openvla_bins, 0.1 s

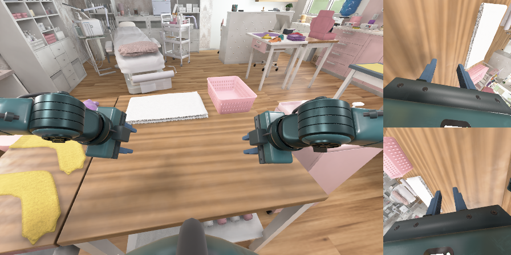R 159 49 429, -20 26 94, 0 96 -27, 28. L -178 37 440, 14 25 96, 9 -97 24, 50. Base. Head 0 40. Camera 1282, 0 -77 -64

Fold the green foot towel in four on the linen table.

128 128 128 128 128 128 65 116 123 134 132 123 139 115 128 128 128 128 128
